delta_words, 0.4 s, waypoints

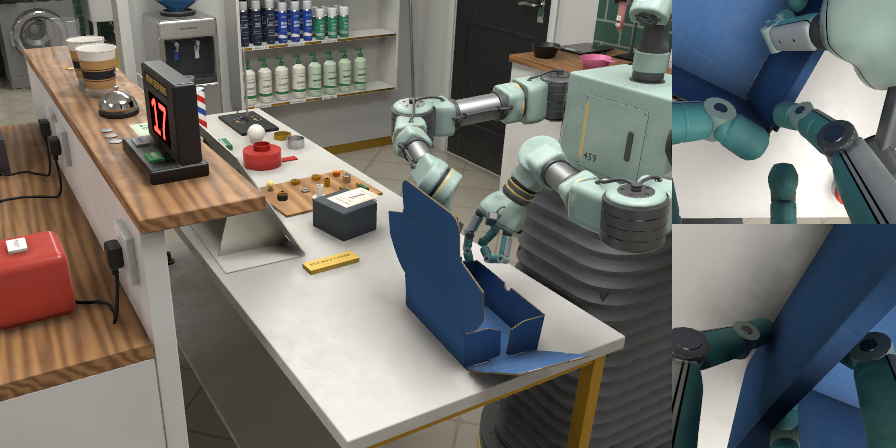R 190 728 1237, 0 100 0, 36 0 -93, 10, tips 0 -16 145, 9 7 144, -9 7 144. L 272 659 1269, -49 87 5, -87 -49 1, 10, tips 0 0 147, 17 -10 109, -16 -10 108. Base. Camera 1531, 0 42 91, 100 0 0

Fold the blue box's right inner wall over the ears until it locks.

R left 2 down 2 near 1 tipaway 0 close 2t500502499i501498500m500499500 L left 2 up 14 tipright 2 open 5t500509505i501500500m500500500 B500500500
